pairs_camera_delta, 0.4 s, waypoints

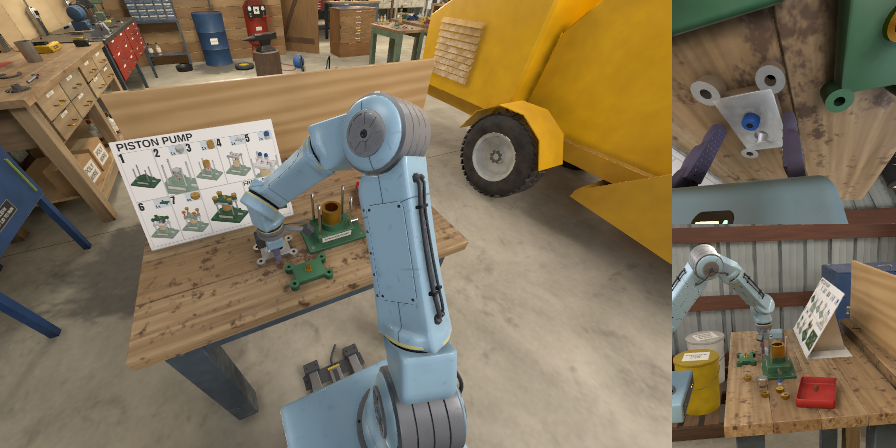R -161 86 714, 0 72 69, 39 64 -67, 70. Base. Camera 572, 0 -73 -69

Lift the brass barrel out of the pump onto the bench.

position x=+12 y=-74 z=-64 rotation rx=+0.1 ry=+0.1 rz=+0.0 | base forward=+0 left=+0 turn_left=+0.0
